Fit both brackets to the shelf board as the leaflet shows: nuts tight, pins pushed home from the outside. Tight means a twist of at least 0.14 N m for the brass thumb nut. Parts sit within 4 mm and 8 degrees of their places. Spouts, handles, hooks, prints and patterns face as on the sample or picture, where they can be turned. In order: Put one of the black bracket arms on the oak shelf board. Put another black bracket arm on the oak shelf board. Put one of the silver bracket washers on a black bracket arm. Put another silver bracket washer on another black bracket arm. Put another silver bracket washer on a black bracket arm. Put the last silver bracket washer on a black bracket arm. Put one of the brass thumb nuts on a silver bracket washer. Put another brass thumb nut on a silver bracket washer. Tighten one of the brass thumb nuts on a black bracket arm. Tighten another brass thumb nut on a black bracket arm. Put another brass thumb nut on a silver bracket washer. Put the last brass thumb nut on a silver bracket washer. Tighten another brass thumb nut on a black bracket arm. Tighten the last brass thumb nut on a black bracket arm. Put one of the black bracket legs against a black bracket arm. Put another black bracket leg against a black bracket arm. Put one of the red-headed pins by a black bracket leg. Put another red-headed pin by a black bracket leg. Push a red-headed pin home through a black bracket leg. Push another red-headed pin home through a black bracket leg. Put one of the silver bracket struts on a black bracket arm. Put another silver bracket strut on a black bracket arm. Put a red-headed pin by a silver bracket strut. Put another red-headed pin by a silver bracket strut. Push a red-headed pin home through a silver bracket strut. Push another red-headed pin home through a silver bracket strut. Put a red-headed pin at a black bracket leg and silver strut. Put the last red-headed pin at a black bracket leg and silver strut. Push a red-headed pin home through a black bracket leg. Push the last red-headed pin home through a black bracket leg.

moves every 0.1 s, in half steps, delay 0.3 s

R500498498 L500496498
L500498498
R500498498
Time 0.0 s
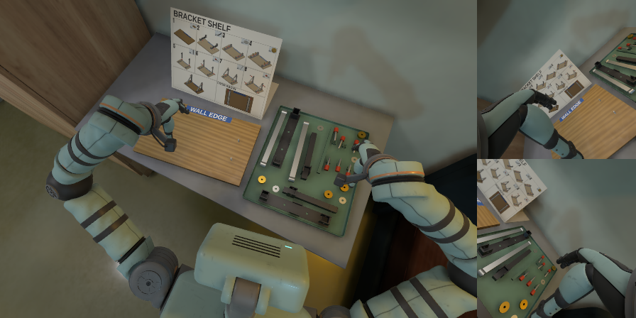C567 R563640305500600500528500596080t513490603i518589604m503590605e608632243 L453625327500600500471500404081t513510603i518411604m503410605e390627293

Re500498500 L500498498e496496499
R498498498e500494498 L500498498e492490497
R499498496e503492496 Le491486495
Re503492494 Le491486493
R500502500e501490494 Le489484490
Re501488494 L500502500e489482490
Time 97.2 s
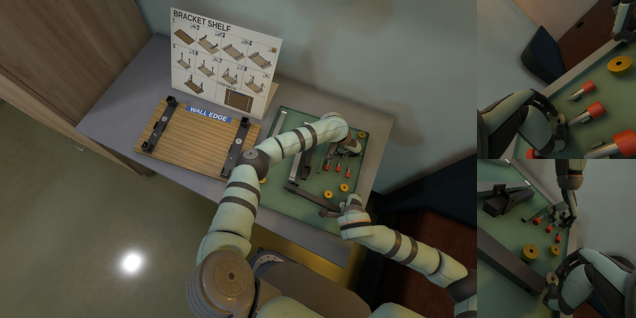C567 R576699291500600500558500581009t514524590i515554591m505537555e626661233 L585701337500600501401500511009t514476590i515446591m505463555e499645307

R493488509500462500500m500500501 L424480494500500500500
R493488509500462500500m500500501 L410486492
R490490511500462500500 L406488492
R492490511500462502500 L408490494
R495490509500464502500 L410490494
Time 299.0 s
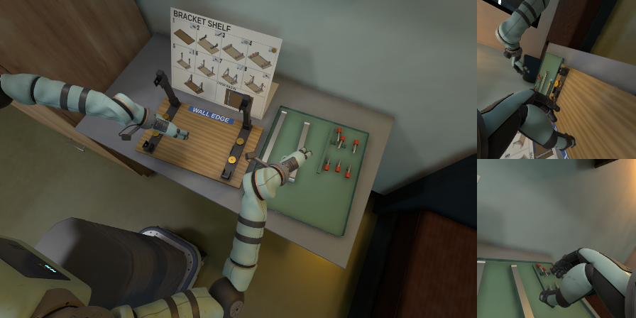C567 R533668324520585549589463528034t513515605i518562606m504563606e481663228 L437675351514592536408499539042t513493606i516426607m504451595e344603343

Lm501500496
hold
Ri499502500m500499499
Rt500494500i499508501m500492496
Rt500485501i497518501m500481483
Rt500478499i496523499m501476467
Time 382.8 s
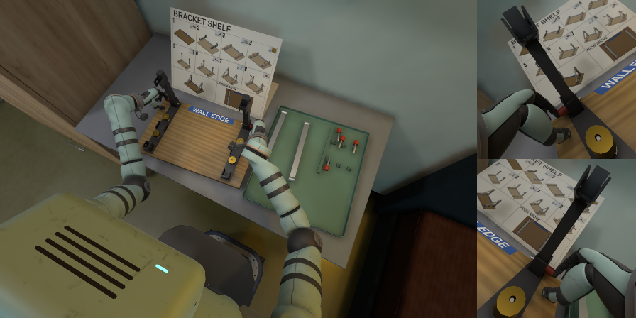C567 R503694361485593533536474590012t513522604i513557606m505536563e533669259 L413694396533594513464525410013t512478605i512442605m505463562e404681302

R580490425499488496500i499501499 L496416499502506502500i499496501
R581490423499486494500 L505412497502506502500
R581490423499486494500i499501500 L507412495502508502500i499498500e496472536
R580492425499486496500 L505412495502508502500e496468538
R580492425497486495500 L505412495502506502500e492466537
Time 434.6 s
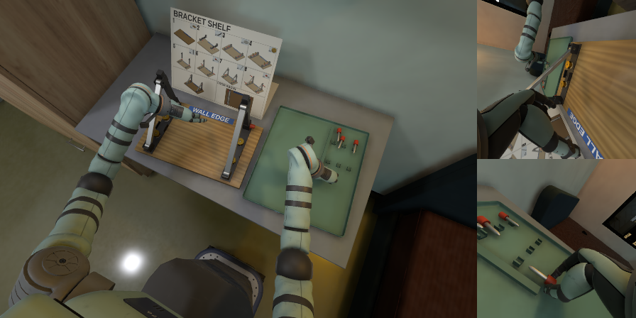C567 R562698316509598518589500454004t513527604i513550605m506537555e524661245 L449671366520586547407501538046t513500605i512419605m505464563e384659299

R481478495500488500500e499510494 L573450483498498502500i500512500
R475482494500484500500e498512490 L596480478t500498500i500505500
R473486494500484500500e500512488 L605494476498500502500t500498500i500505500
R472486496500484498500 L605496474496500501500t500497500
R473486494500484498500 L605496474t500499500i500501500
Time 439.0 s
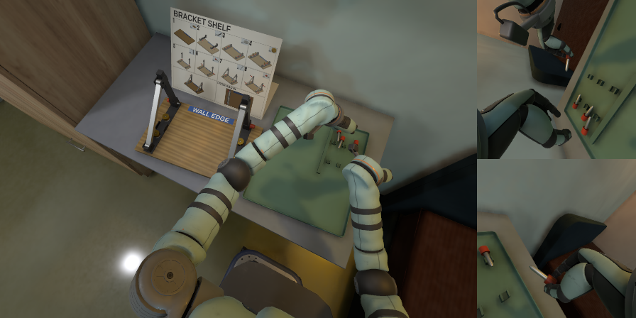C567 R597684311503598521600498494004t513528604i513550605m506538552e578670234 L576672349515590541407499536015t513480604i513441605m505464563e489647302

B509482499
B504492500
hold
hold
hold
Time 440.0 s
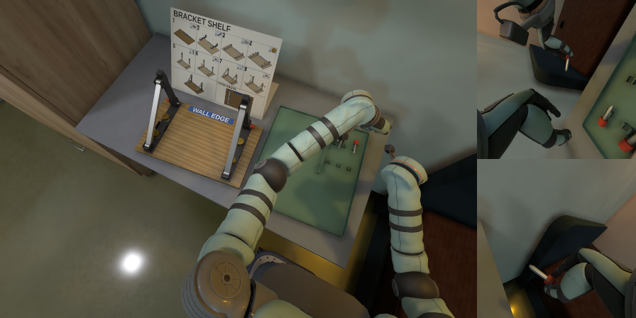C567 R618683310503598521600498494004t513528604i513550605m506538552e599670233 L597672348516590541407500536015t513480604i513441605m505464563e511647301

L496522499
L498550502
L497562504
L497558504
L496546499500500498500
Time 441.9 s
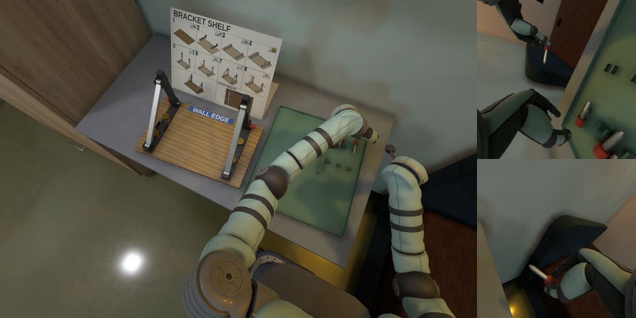C567 R618684310503598521600498494004t513528604i513550605m506538552e599670233 L596690350516590540407500537015t513480604i513441605m505464563e511652297

L497520493
L497506495
hold
hold
hold
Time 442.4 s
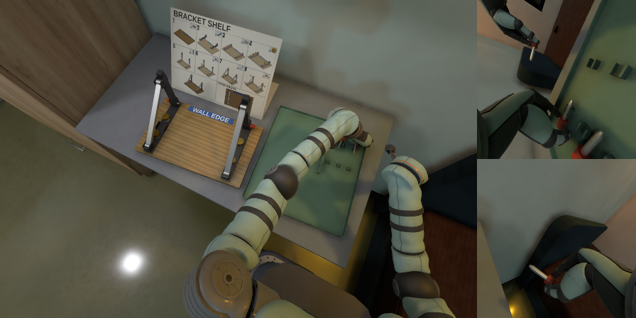C567 R618684310503598521600498494004t513528604i513550605m506538552e599670233 L596700349515593533409500541015t513480604i513441605m505464563e517648296

Lt500496500i500504500
hold
Li500504500
Lt500497500i500504500
Lt500497500i500504500
Lt500497500i500505500
Lt500497500i501505500
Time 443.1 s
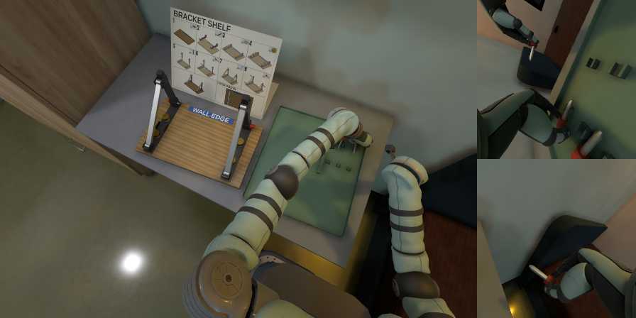C567 R618684310503598521600498494004t513528604i513550605m506538552e599670233 L596700349515593533409500541010t513477604i513444605m505464562e518648296

Lt500497500i501505500
Lt500498500i501503499
Lt500493498i501508497m500500498
Lt501488496i502513495m500500497
Lt501488496
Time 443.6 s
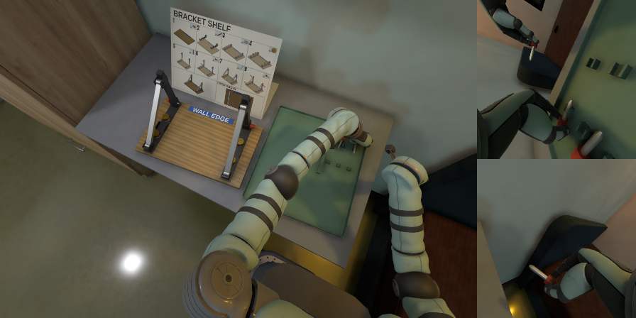C567 R618684310503598521600498494004t513528604i513550605m506538552e599670233 L596700349515593533409500541005t513474604i513448606m505464562e518648296

Lt501487496i502514495m500500497
Lt500492498i501510497m500500497
Lt500495499i501506498
Lm500500497
hold
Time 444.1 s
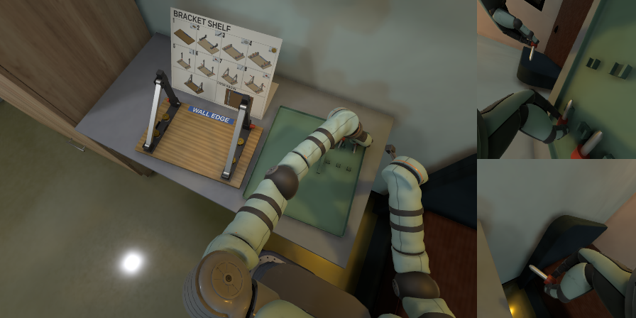C567 R618684310503598521600498494004t513528604i513550605m506538552e599670233 L596700350515593533409500541003t513473604i513450605m505464559e518648296

L496484497
L496462497
L480454497500492500500
L450464494502482500500
L426478493504474499500t501493498i501508498m500499499
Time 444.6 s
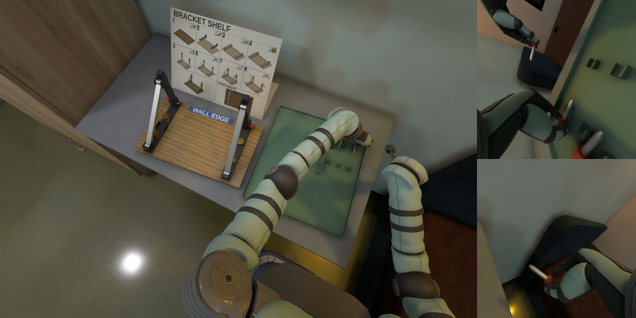C567 R618684310503598521600498494004t513528604i513550605m506538552e599670233 L596699350515593533409500541004t513473604i513449605m505464556e517648296

L416488491504470499500t501492497i501509497
L412494493504466499500t501490497i501510497m500499498
L412496495504466499500t501489496i501511496
L416496495504468499500t501488496i502512496
L424496494504470499500t501487496i502513496m500500499
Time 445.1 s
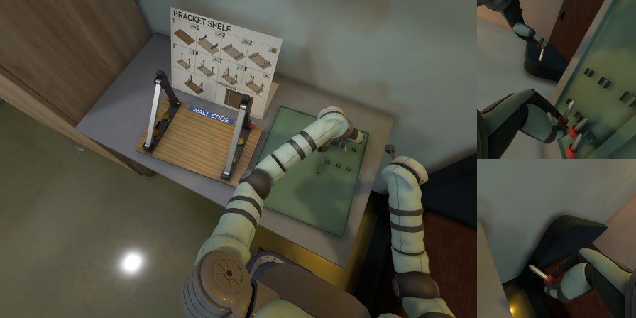C567 R618684310503598521600498494004t513528604i513550605m506538552e599670233 L582691349509592538403499524005t513473604i513449605m505463555e498660297

L438496496504476501500
L456498495502484500500
L472498498502490500500i502513495
L486498498500494500500
L496496497
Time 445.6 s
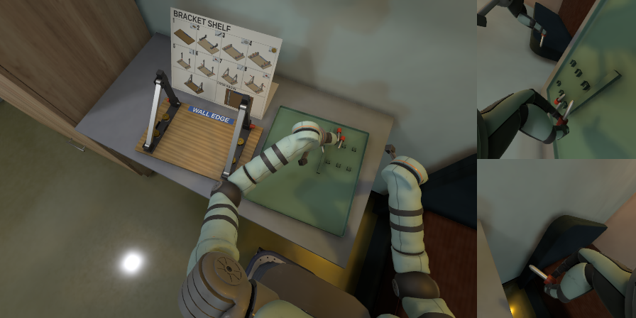C567 R618683310503598521600498494004t513528604i513550605m506538552e599670233 L560690348498590543400500496004t513473604i513450605m505462553e479668292

hold
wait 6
L502496498
hold
Rt500512496
hold
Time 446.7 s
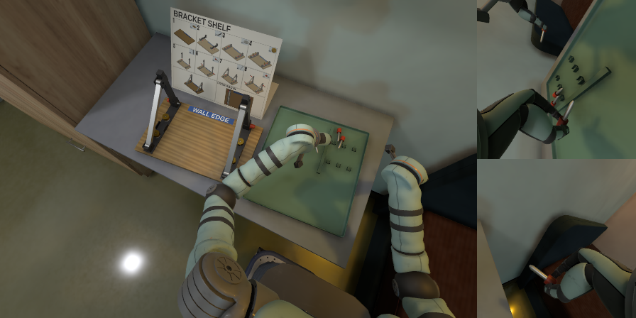C567 R618684310503598521600498494004t513528604i513550605m506538552e599670233 L556691348496590543400501491004t513473604i513450605m505462553e476669291

hold
L498518500502500500500
L496538501502498502500
L496536501
L498524500
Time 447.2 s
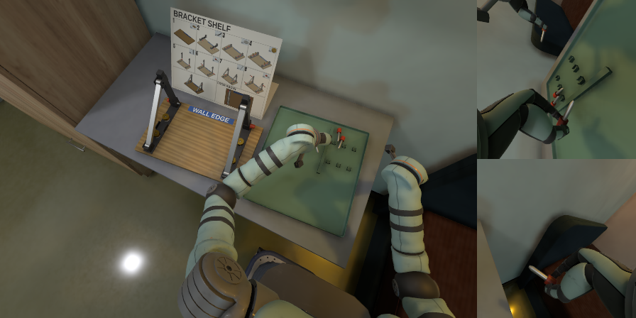C567 R618684310503598521600498494004t512528604i513550605m506538552e599670233 L557691348496590543400501491004t513473604i513450605m505462553e476669291

L498512498
L500504498
L500500498
hold
hold
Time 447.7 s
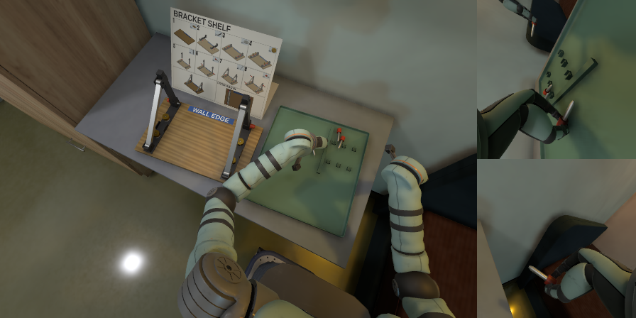C567 R618684310503598521600498494004t512528604i513550605m506538552e599670233 L556699349495590544401500490004t513473604i513450605m505462553e475671289

hold
Lt501493498i501506498
Lt500499500i500501500
Lt500501500i500499500
Lt500502500i500499500
Lt500502500i500498500
Lt500503500i500498500
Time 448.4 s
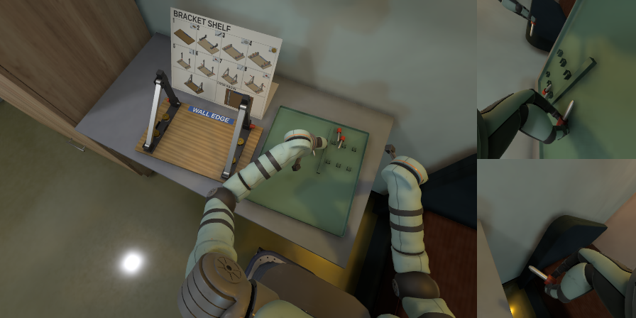C567 R618684310503598521600498494004t512528604i513550605m506538552e599670233 L556699349495590544401500490005t513473604i513449605m505462553e475672289

Lt500506500i500493500m500501503
Lt500505500m500502504
Lm500501506
Lm500500505
Lm500499505
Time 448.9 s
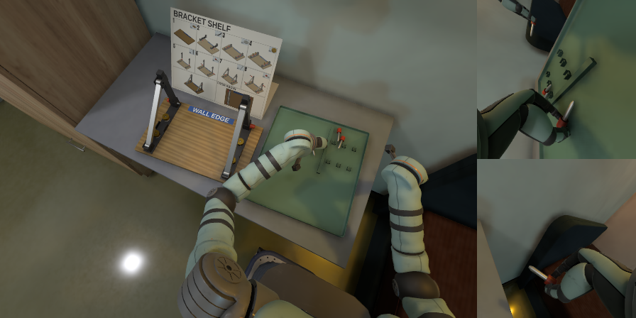C567 R618684310503598521600498494004t512528604i513550605m506538552e599670233 L556699349495590544401500490011t513478604i513446606m505463553e475672289

hold
L501492494m500500502
L502484490m500500501
L500478490m500500501
Rt502512496 L500474490e504502499
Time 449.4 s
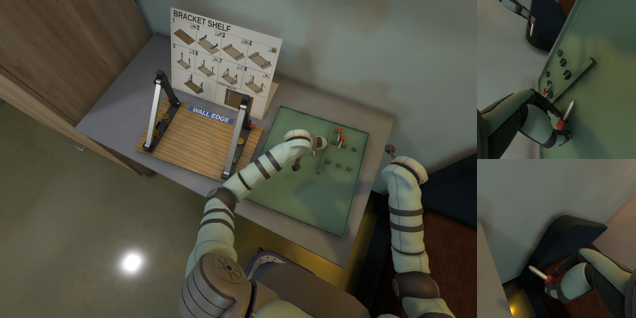C567 R618684310503598521600498494004t512528604i513550605m506538552e599670233 L556699349495590544401500490016t513481604i513441606m505463561e475672289

L499470494
L493464503
L493464509
L495476505
hold
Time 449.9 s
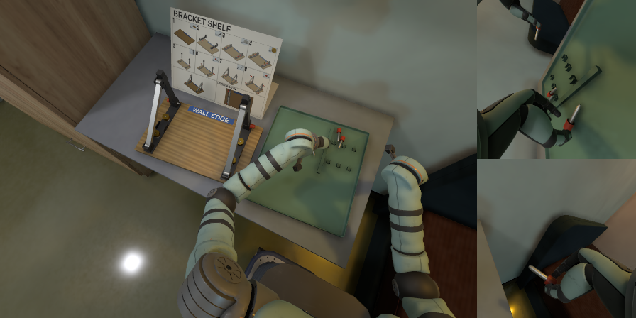C567 R618684310503598521600498494004t513528604i513550605m506538552e599670233 L556694347495590544401500490016t513481604i513441606m505464562e476672289

hold
L500496498
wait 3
R479500491502486498500 L502496500486500498500
R456504483503472496500 L504496503472498496500
R445506477503466496500 L504494503468498497500
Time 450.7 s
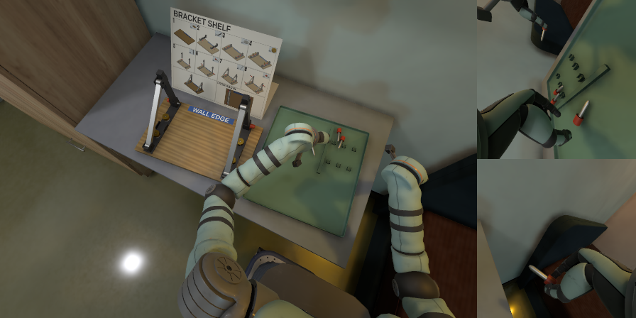C567 R618684310503598521600498494004t513527604i513550605m506538552e599670233 L555689348495590544401500490016t513481604i513441606m505464562e475670291

R443508477505464497500 L502494500468500497500
R445508479505464497500e524518465 L504494503468498495500
R445508479503464496500e527512470 L504496503468498495500
R447508478503464496500 L504498503466498497500
R446508480502464498500 L504496503468498497500
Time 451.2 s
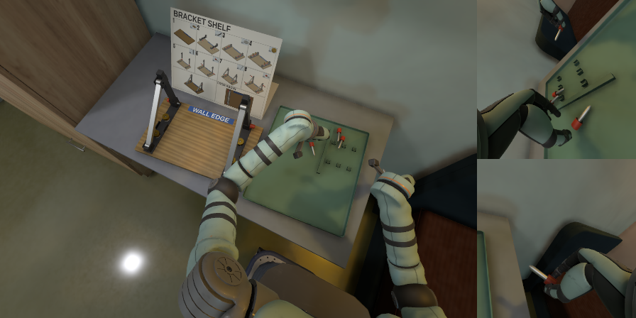C567 R607685306501597524598495517004t513527604i513550605m506538552e600676226 L555690349498597522401500489016t513481604i513441606m505464562e478665295

R454506483502470498500 L504494503472500496500
R464504486502476498500 L502496500478500497500
R479500491502484500500 L500498498486498500500
R491498495 L500496498
hold
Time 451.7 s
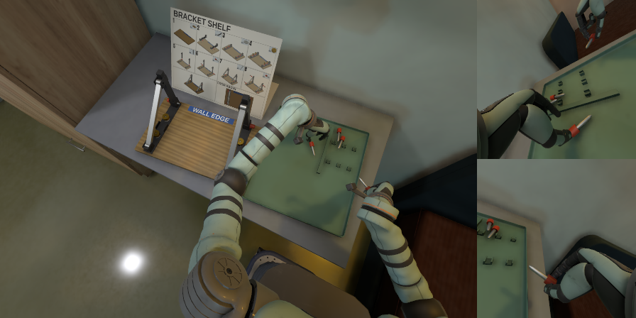C567 R592688301496596526587490548004t513527604i513550605m506538552e606679218 L556689349502600492401501488016t513481604i513441606m505464562e484660300

R498496498500500500500 L500496498500500500500
R500496498
hold
hold
hold
hold
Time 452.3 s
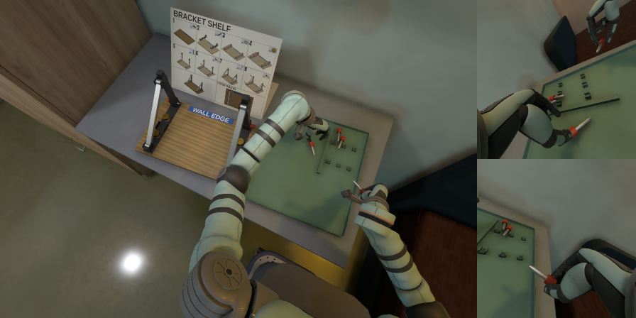C567 R589689300495596527584490554004t513527604i513550605m506538552e607679217 L556689349502599486401500487016t513481604i513441606m505464562e485658301

L496518499504498501500
L492538499506496501500
L494540499
L498532498
L500520498502500500500
L500508498
hold
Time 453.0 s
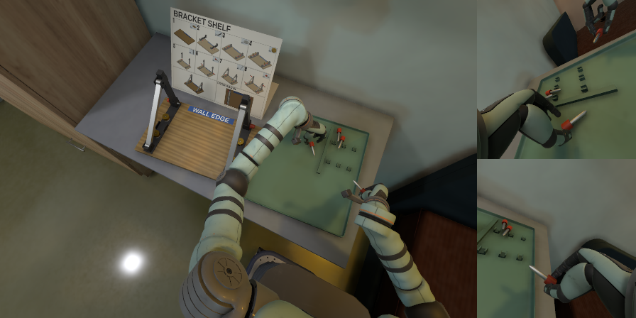C567 R589689300495596527584490554004t513527604i513550605m506538552e607679217 L556696350502599488401500485016t513481604i513441606m505464562e485661299

hold
Lt500497500i500504500
Lt500495500i500506500
Li500506500
Lt500496500i500506500
Lt500496500i500506500
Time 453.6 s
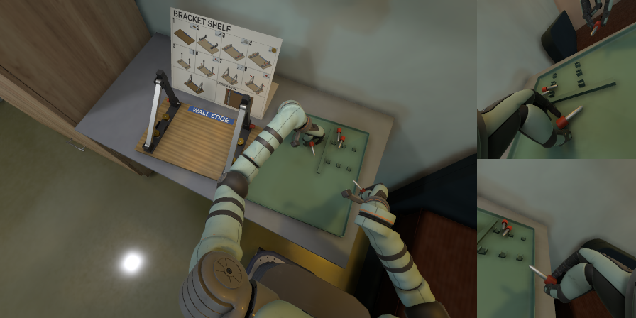C567 R589689300495596527584490554004t513527604i513550605m506538552e607679217 L555700350502599489401500485016t513481604i513441606m505464562e485662298

Lt500496500i500506500
Lt500496500i501505500
Lt500496499i501506498
Lt501491497i502511496m500500498
Lt501486495i502515494m500500497
